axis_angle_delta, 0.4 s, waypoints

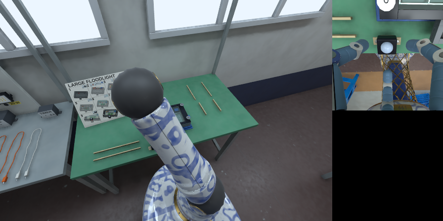R 416 80 914, 0 0 -100, -50 -86 0, 67, tips 0 -42 147, 36 21 146, -36 21 147. Base. Camera 14 129 1604, 61 -19 -77, -29 -96 0

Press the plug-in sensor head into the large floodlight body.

position: -0.4 0.2 -0.6; rotation: 0.00 -0.01 1.00 38.6; gripper: 7.1; thumb: 0.0 -0.2 0.0; index: 0.2 0.1 0.0; middle: -0.2 0.1 0.0
base: 0.0 0.0 0.0
